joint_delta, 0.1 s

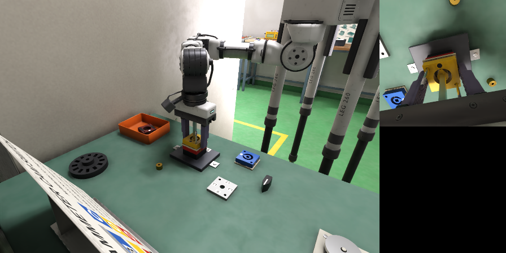R joints 52 91 -87 115 -88 93 -139, 681 45 60, -1 0 -100, 39 -92 0, 55. Torso joints 627. Base. Camera 945 510 390, -41 -78 -47, -88 48 -1

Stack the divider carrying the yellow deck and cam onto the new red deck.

R500500499500499499500515
